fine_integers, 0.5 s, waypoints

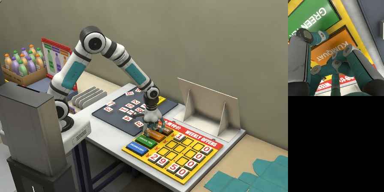R 416 -303 36, -1 -1 -100, 99 -15 -1, 68, tips 0 -37 149, -14 4 118, 27 36 148, -27 34 148, 20 7 91. Base. Camera -870 -1069 1173, 72 45 -52, 51 -86 -4
41560,-30310,3552,23766,20506,-309,6763,0,-3700,14887,-1409,400,11751,2662,3600,14830,-2688,3442,14807,2022,722,9129,0,0,0

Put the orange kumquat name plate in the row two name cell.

41656,-30330,3475,23731,20475,-283,7277,0,-5045,14466,-1702,562,11322,2568,3358,14640,-2733,3526,14525,2015,666,9330,10,-6,3
